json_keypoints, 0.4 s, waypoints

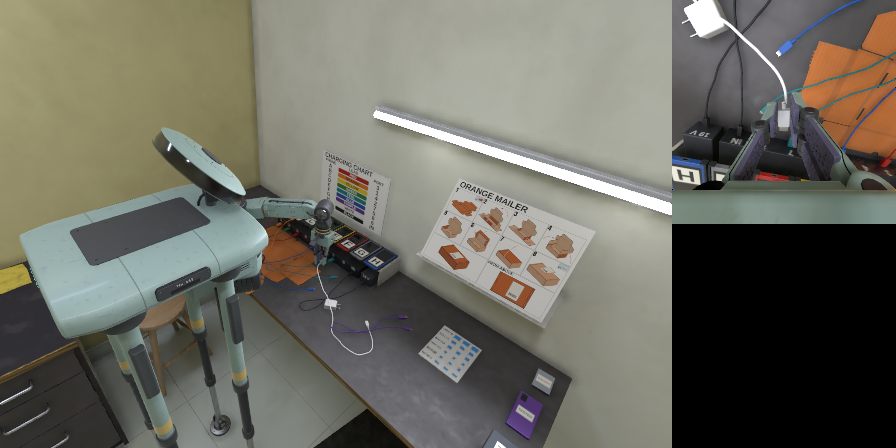R 615 21 877, 0 -2 -100, -26 97 -1, 15. Base. Camera -204 -777 1808, 63 56 -55, 70 -71 8
{"arm": {"points": [615.3, 22.7, 996.9, 619.7, 4.0, 877.1, 610.7, 37.7, 876.6]}, "base": [0.0, 0.0, 0.000]}

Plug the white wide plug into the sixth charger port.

{"arm": {"points": [659.5, 117.0, 968.3, 659.7, 106.7, 848.4, 658.6, 126.7, 848.3]}, "base": [-0.1, 0.0, 0.000]}
